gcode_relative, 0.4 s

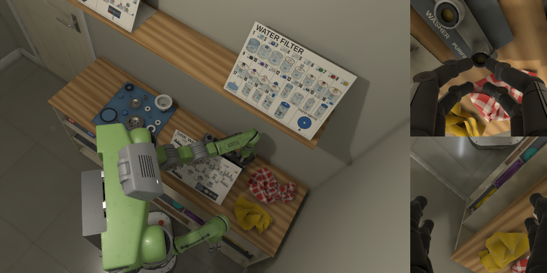R 362 -140 191, 0 0 -100, 0 100 0, 126, tips 18 -74 147, 18 74 147, -18 74 147, -18 -74 147. L 666 262 104, 5 -15 -99, 98 19 2, 14, tips 19 15 147, 18 -15 146, -18 -14 147, -18 14 147. Base. Camera 96 -371 1775, 19 43 -88, 97 -19 12

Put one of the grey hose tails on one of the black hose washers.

T2 G91 G1 X0.4 Y-0.1 Z16.4 A0.0 B0.0 C0.0 S17.2
